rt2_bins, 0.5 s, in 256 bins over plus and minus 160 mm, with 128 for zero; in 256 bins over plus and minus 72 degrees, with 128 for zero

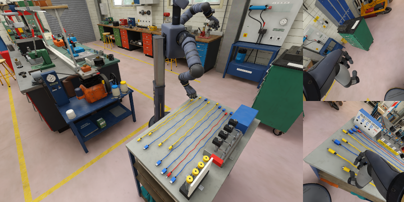R 124 -332 43, 7 8 -99, 53 -85 -3, 13, tips 17 27 107, 17 67 108, 6 43 74, -10 40 66, -22 39 60. L 410 -21 546, 0 0 -100, -100 0 0, 13, tips 17 -27 106, 17 -67 107, 6 -43 74, -10 -40 66, -21 -39 60. Base. Camera -421 -1331 807, 13 80 -59, 98 -19 -4

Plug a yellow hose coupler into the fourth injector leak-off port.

0 128 128 120 128 128 127 221 128 128 128 128 128 128 128 128 128 128 128 128 128 128 128 128 128 128 128 128 128 220 128 128 128 128 128 128 128 128 128 128 128 128 128 128 128 128 128 128
